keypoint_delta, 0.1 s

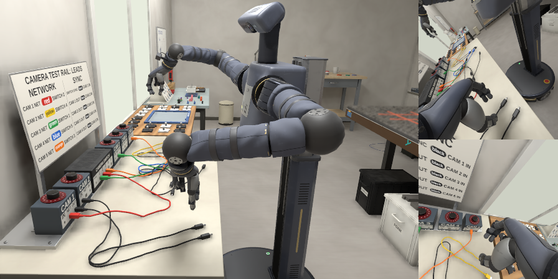R -256 246 1483, -4 100 -6, -86 0 51, 34, tips 15 22 124, 23 71 125, 6 71 125, -10 40 66, -21 39 59. L -39 431 766, 7 100 0, 0 0 -100, 34, tips 15 -22 124, 23 -71 125, 7 -71 125, -10 -40 66, -21 -39 60. Base. Camera 544, 0 31 95, 100 -1 0

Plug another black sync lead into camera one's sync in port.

R500500500496500503503500498i500500500m500500500r500500500l499500499 L521515484512500510487500498t500500500i500500500m500500500r500500500l500499499
